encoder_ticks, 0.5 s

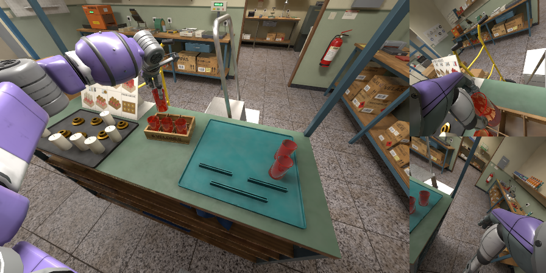R joints 125 115 -74 130 -94 84 -151, 300 -450 306, 0 0 -100, 97 -25 0, 96, tips 15 -12 123, 21 106 124, 4 106 125, -13 107 122. L joints 108 53 -85 77 53 -83 76, 610 407 201, 0 -1 -100, -62 -78 1, 46, tips 15 -15 124, 24 -76 125, 6 -76 125, -10 -43 56. Torso joints 477. Base. Camera 139 26 508, 66 23 -72, 32 -95 0
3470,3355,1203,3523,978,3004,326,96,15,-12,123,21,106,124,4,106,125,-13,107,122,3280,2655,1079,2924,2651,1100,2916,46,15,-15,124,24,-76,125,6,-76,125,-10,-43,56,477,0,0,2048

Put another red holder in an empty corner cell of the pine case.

3469,3355,1204,3523,978,3004,326,96,15,-12,123,21,106,124,4,106,125,-13,107,122,3268,2668,1081,2904,2637,1109,2922,32,18,-37,120,23,-64,123,6,-65,122,-10,-43,56,477,0,0,2048
